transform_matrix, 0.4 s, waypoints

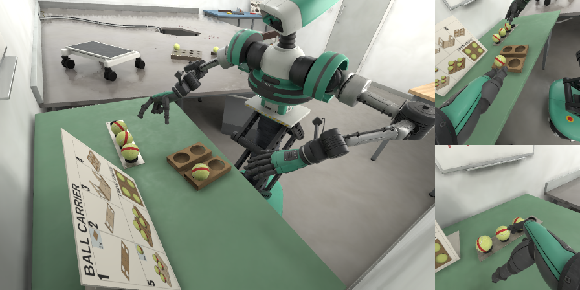R 557 -227 134, 61 34 -71, 48 -87 0, 96, tips 15 -12 123, 24 106 124, 6 106 125, -10 40 66, -21 39 59. L 394 271 114, -26 -14 -96, -62 78 6, 29, tips 55 -104 74, 27 -144 96, 4 -153 102, -18 -145 98, -39 -123 85. Base. Camera 954 477 613, -60 -52 -60, -71 70 10
right matrix: 0.626 0.485 0.611 0.557 0.345 -0.875 0.341 -0.227 0.700 -0.003 -0.714 0.134; gripper: 0.096; thumb: 0.015 -0.012 0.123; index: 0.024 0.106 0.124; middle: 0.006 0.106 0.125; ring: -0.010 0.040 0.066; little: -0.021 0.039 0.059
left matrix: -0.739 -0.620 -0.262 0.394 -0.608 0.782 -0.136 0.271 0.289 0.059 -0.955 0.114; gripper: 0.029; thumb: 0.055 -0.104 0.074; index: 0.027 -0.144 0.096; middle: 0.004 -0.153 0.102; ring: -0.018 -0.145 0.098; little: -0.039 -0.123 0.085
base: 0.000 0.000 0.000

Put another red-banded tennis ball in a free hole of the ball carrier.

right matrix: 0.620 0.477 0.623 0.592 0.340 -0.879 0.335 -0.380 0.707 0.004 -0.707 0.117; ring: -0.010 0.041 0.066
left matrix: -0.740 -0.620 -0.263 0.394 -0.608 0.783 -0.135 0.271 0.289 0.060 -0.955 0.113
